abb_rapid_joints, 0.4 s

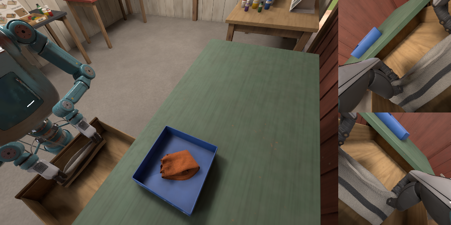R joints 41 36 -78 115 3 -79 80, 407 -118 750, 0 0 -100, 100 0 0, 7, tips 16 32 124, 19 53 126, 4 55 125. L joints 23 24 -57 113 -5 -81 60, 408 90 750, -1 0 -100, -100 1 1, 5, tips 16 -31 124, 23 -51 126, 5 -51 127. Torso joints 297. Base. Camera 1004 -37 1437, -38 51 -77, 87 48 -10
T_ROB_R: MoveAbsJ [41.1,36.2,-78.5,115.2,3.4,-79.1,80.1], vmax, fine, tool0;
T_ROB_R: g_MoveTo 6.8;
T_ROB_R: Set_thumb [15.8,32.1,124.3];
T_ROB_R: Set_index [18.9,53.2,126.0];
T_ROB_R: Set_middle [4.1,54.6,125.5];
T_ROB_L: MoveAbsJ [23.3,24.4,-57.0,112.7,-5.0,-81.1,60.5], vmax, fine, tool0;
T_ROB_L: g_MoveTo 5.1;
T_ROB_L: Set_thumb [16.1,-30.8,124.5];
T_ROB_L: Set_index [22.8,-50.8,125.8];
T_ROB_L: Set_middle [5.4,-50.9,126.8];
Set_torso [296.6];
Set_base [0.0,0.0,0.0];

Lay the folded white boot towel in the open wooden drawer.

T_ROB_R: MoveAbsJ [42.8,30.9,-78.1,97.3,5.4,-67.1,78.3], vmax, fine, tool0;
T_ROB_R: g_MoveTo 0.0;
T_ROB_R: Set_thumb [16.9,51.0,117.9];
T_ROB_R: Set_index [19.4,38.4,120.1];
T_ROB_R: Set_middle [4.6,47.3,122.1];
T_ROB_L: MoveAbsJ [27.9,20.4,-56.9,94.8,-3.0,-68.9,59.9], vmax, fine, tool0;
T_ROB_L: g_MoveTo 0.0;
T_ROB_L: Set_thumb [16.6,-50.8,117.5];
T_ROB_L: Set_index [19.7,-36.6,119.7];
T_ROB_L: Set_middle [5.1,-42.9,122.0];
Set_base [0.0,0.1,0.0];
